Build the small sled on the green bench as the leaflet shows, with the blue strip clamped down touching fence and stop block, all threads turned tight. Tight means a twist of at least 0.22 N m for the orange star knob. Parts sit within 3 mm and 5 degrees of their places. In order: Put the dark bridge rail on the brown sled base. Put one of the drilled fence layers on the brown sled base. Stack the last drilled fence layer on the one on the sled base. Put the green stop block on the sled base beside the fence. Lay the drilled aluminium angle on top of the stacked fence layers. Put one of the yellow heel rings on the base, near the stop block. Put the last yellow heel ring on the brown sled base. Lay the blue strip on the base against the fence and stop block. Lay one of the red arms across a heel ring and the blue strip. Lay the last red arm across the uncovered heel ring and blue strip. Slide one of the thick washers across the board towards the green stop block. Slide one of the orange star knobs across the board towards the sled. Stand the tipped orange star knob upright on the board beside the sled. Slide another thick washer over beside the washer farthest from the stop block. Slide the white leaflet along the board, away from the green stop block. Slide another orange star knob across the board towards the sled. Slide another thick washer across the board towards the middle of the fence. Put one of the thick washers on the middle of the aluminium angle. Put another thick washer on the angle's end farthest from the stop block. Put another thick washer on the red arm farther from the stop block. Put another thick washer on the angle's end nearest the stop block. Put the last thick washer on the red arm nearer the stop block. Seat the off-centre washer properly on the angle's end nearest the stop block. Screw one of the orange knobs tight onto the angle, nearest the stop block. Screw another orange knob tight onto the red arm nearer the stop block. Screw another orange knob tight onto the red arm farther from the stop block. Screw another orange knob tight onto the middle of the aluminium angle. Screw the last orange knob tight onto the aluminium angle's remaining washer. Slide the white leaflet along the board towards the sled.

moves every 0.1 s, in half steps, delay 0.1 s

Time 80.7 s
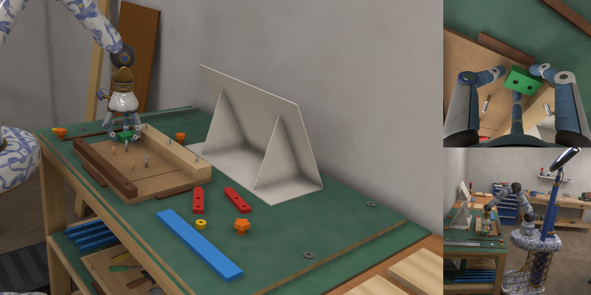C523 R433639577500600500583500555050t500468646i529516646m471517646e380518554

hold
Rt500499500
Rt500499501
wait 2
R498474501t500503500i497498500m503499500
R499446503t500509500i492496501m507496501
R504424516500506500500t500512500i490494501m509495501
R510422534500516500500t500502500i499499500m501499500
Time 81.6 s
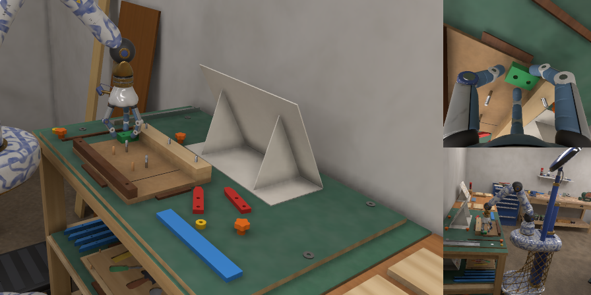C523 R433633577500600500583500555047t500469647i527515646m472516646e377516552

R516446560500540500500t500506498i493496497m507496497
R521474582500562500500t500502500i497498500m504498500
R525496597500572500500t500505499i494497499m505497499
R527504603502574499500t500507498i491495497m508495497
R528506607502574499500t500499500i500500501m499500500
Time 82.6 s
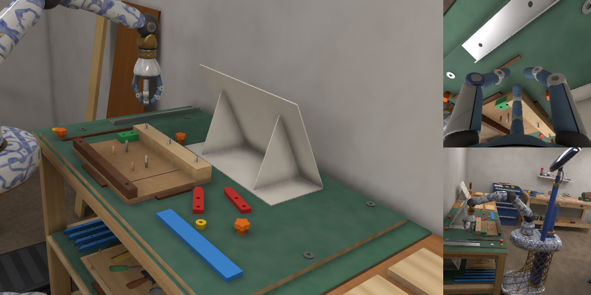C523 R444623623500600499587500451028t500478647i519510646m481511646e381537578

R519506576504550499500
R514504550502534499500
R509502524502518499500
hold
hold
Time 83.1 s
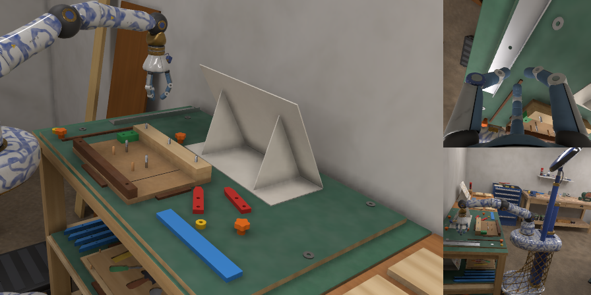C523 R448624640500600499560499420028t500478647i519511646m481511646e389556585

hold
R501522502
R499544504
R498562507
R498566507
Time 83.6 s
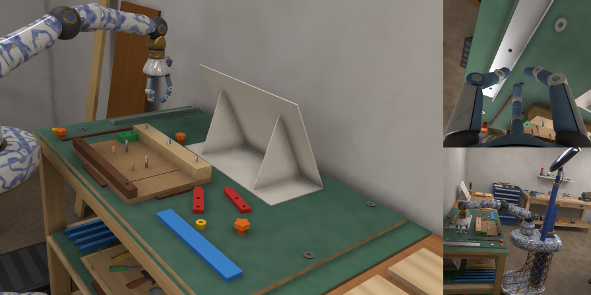C523 R449629640500600500560500420028t500478647i519511646m481511646e389558585

R499558504
R503544501
R500524500
hold
hold
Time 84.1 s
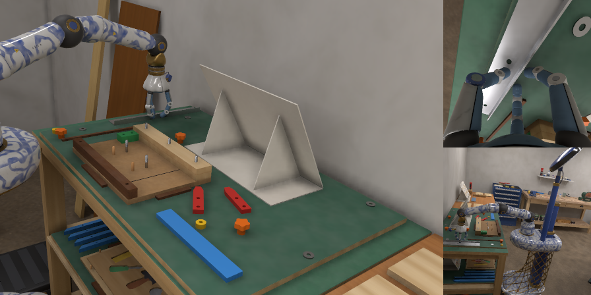C523 R448642641500600500560500420028t500478647i519511646m481511646e390563587

Rt500503500i498499500m501499500
Rt500505500i496498500m503498500
Rt500505500
Rt500505500i496498500m503498500
Rt500505500i496497500m504498500
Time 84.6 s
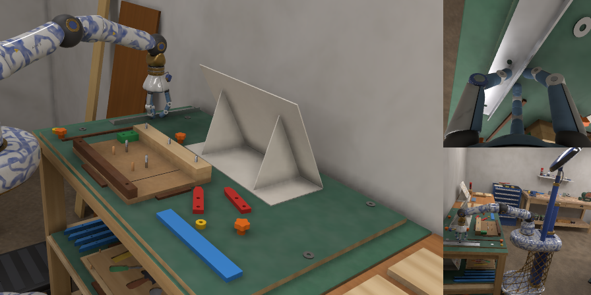C523 R448642641500600500560500420022t500482647i517510647m483510646e390563587

Rt500505500i496497500
Rt500505500i496497500m504498500
Rt500505500i495497500m504498500
Rt500505500i500500499m504498500
Rt500505499m504497500
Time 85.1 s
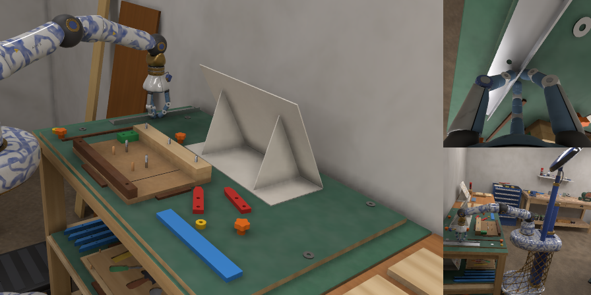C523 R448642641500600500560500420010t500489647i512507647m488508646e390563587

Rt500500499i502501499m504497500
Ri501500500m504496500
Rm505496499
Ri501500500m506496499
Rt500506497i495497497m507495495
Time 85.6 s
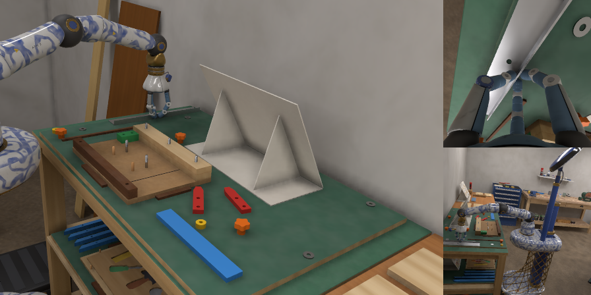C523 R448642641500600500560500420008t500489647i513508646m492506648e390563587

Rt500514492i484490490m517489487
Rt500522487i475486482m524484478
Rt500523486i477486482m523484478
Ri478487483m523484479
Rt500521487
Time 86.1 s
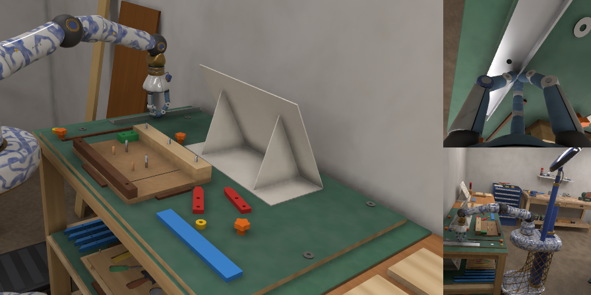C523 R448642641500600500560500420000t500492646i507505643m497505645e390563587

Rm522484480
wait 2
R499472498
R499444498
R501416496t500521486m523484479
R501400491
R501412474500492500500
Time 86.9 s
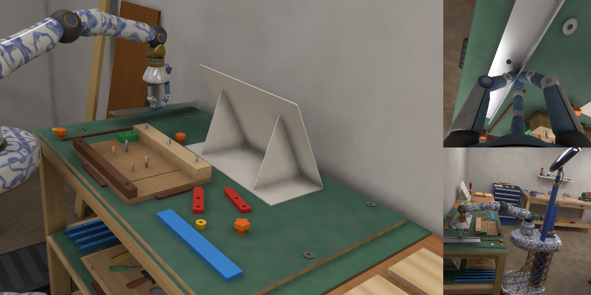C523 R448631641500600500560500420000t500492646i507505643m497505645e389559586

R502436459500482500500e481446483
R503460450500472500500
R502478448498466501500
R502490442498462501500
R503496437498462501500
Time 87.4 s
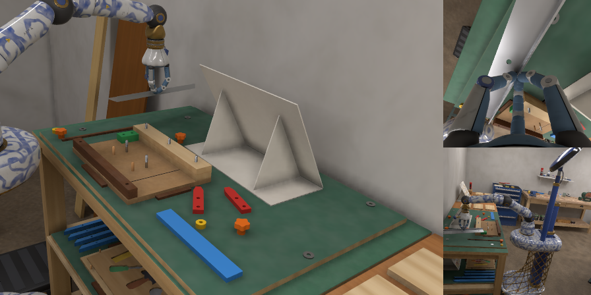C523 R449616631501600500574500433000t500492646i507505643m497505645e385545581

R501498434498462501500
R501500434498462501500
R503500433500460500500
R503500433500460500500
R502502431498462501500
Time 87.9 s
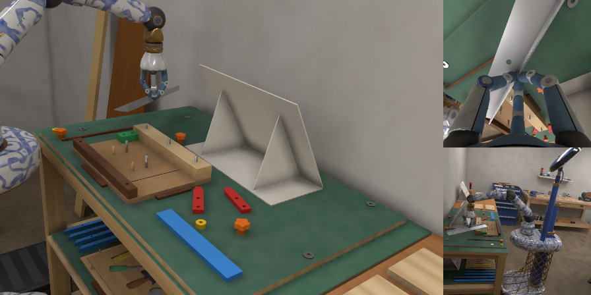C523 R450616614501600501593500464000t500492646i507505643m497505645e383533572

R503502433498462501500
R503500433498462501500
R503500433498462501500
R502500431498462501500
R503500433501462502500
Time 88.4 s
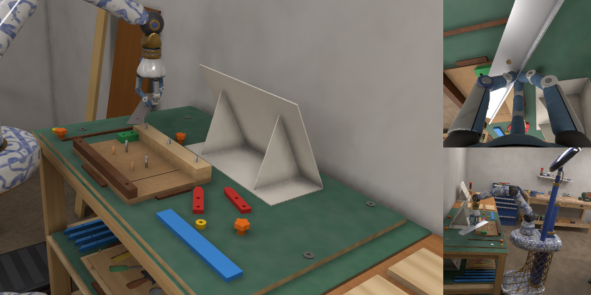C523 R451617595501600500600499499000t500492646i507505643m497505645e383524562

R503500433501462502500
R503500433498462501500
R503502433498462501500
R502502431498462501500
R503500433500462500500
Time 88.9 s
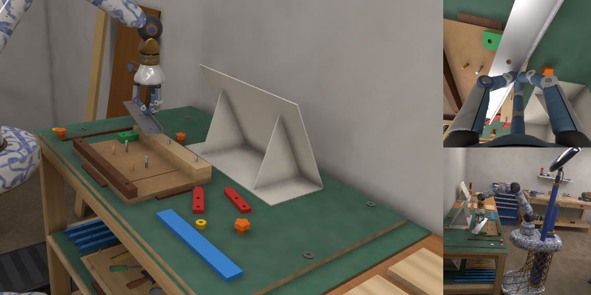C523 R452618577500600501594500534000t500492646i507505643m497505645e384519552

R503500437500464500500
R502500448498470501500
R501500461498478501500
R501500478
hold
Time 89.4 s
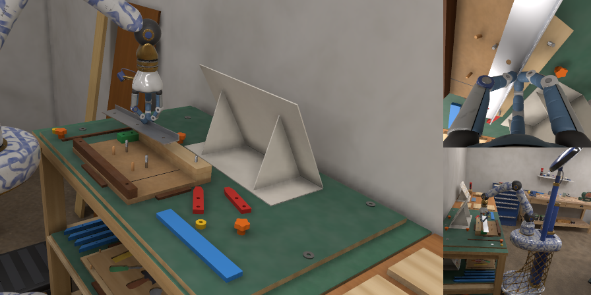C523 R453618562500600501580499560000t500492646i507505643m497505645e384516544

hold
hold
B500499500
B500492500
R500498500 B500479500
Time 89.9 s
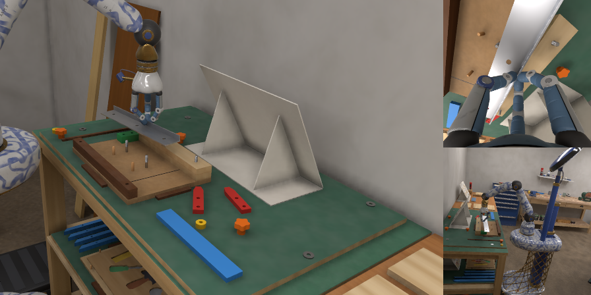C523 R453619561500600500579500561000t500492646i507505643m497505645e384516544

B500467500
B500462500
B500464500
B500472500
B500485500
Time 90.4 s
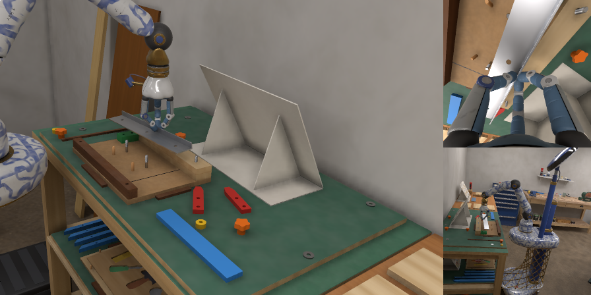C523 R463619549500600500579500561000t500492646i507505643m497505645e394516531

hold
hold
hold
hold
hold
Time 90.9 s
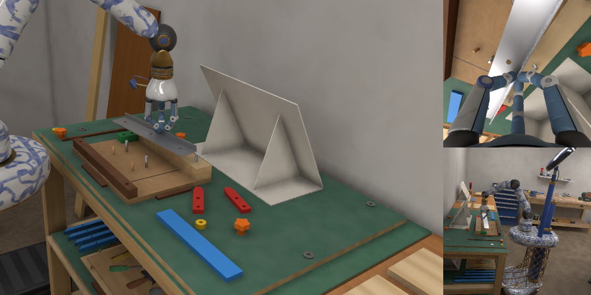C523 R465619546500600500579500561000t500492646i507505643m497505645e396516528

R498508501
R498518501
R498518501
R498514501500498500500
hold
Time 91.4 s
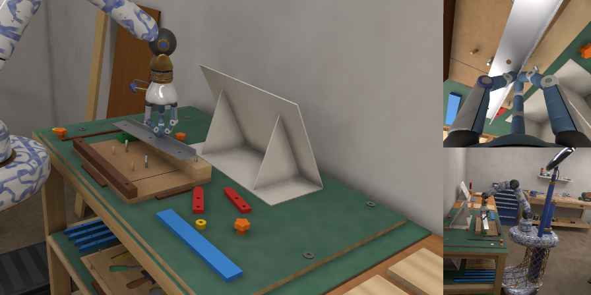C523 R465622546500600500579500561000t500492646i507505643m497505645e397516529

hold
hold
hold
hold
hold
hold
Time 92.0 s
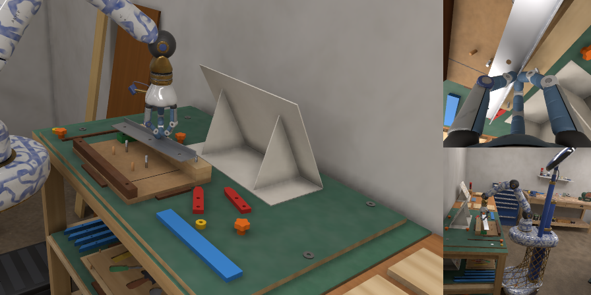C523 R465623546500600500579500561000t500492646i507505643m497505645e398517529

R515500512499502503500
R532502524500506506500
R547506536501508508500
R553506540503508508500
R547502534503508508500
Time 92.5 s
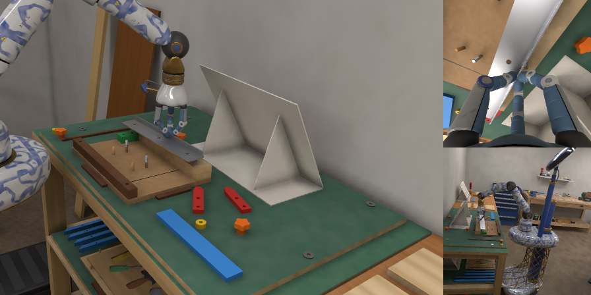C523 R472623552495600500581503558000t500492646i507505643m497505645e404522533

R532502522
R515500512501502502500
hold
hold
hold
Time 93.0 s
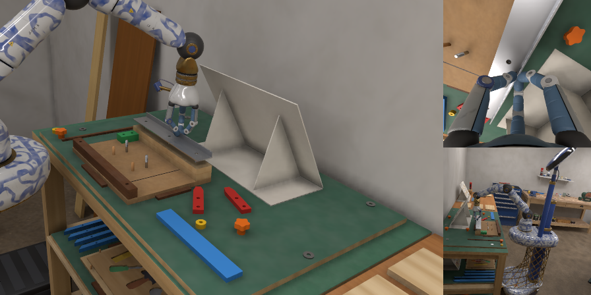C523 R478624556492600501583506556000t500492646i507505643m497505645e411529536

R500500500
R500506500
R500508500
R499510498
R499510498
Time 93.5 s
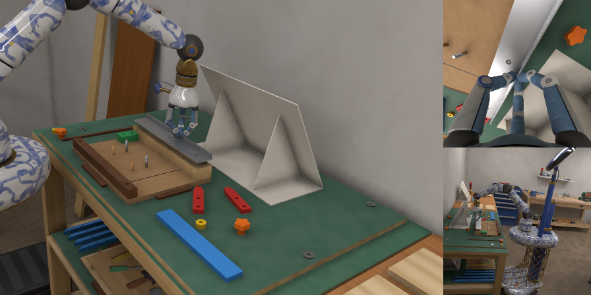C523 R478625556492600501583506556000t500492646i507505643m497505645e411529536

R500510500
R500508500
R500508500
R500508500
R500510500
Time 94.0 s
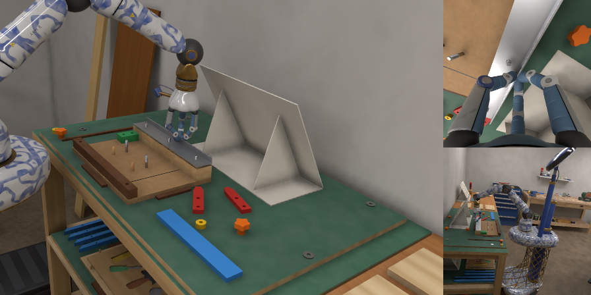C523 R478628556492600501583506556000t500492646i507505643m497505645e412530536

R499508498
hold
hold
R500498500
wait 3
R500500500t500513493i486492491m514489489
Rt500502499i497498499m503498499
Rt500499500i501500500m499500500
Rt500499500i502501500m498501500
Rt500499499i502501499m497501499
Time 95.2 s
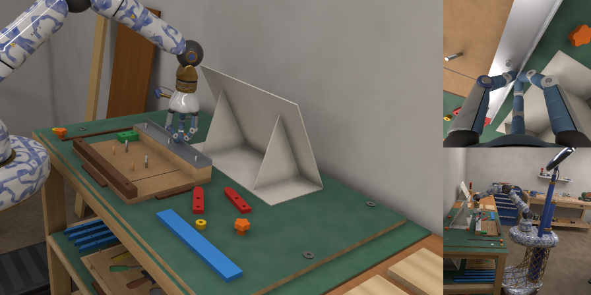C523 R478629556492600501583506556003t500490646i509506644m496506646e412530536

Rt500498499i502501499
Rt500494500i505502501m491503501
Rt500493500i506503502m489503501
Rt500495501i505502503m490502502
Ri502501502m495501501
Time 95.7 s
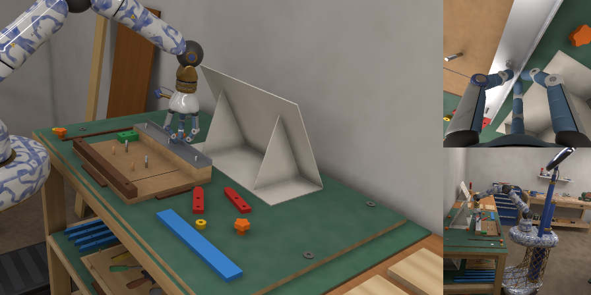C523 R478629556492600501583506556017t500484646i514508645m487509646e412530537

Rm499500501
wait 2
R497476499t500495500i504502500m496502500
R490456502t500491500i508505500m492504500
R456462514501498497500
R421484529501496497500
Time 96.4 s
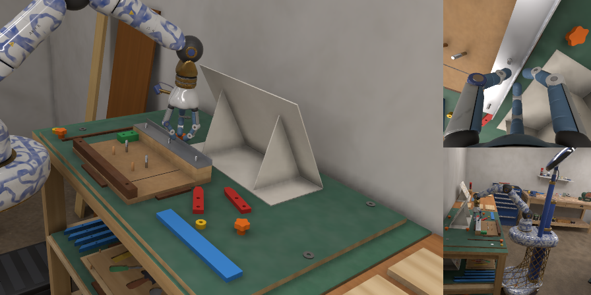C523 R477625556492600502583505556027t500478646i518510646m481511647e410528536

R401496538499494498500t500498500m498501500
R397502538
R397504538500496500500
R397502538500494500500
R397502538499494498500
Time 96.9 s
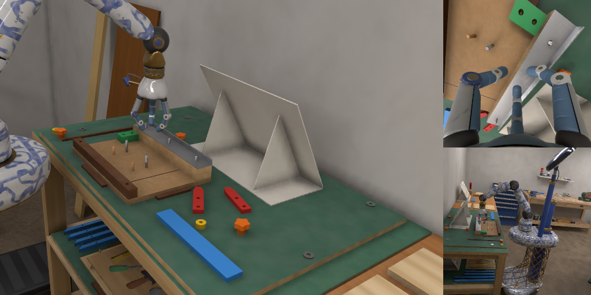C523 R452623565495600502581503559038t500473646i523514646m477513647e393517535

R399502539499494498500
R399502539500496500500
R399502537500496500500
R397504538500494500500
R397504538500494500500
